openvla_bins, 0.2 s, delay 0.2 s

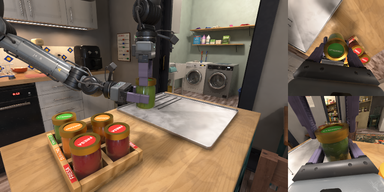R 12 -2 530, 98 16 -14, -18 29 -94, 72. L 7 -57 513, -1 95 30, -20 29 -94, 72. Base. Camera 330, 1 -95 -30

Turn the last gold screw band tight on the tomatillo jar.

128 128 128 128 128 128 162 128 128 128 127 206 152 164 128 128 128
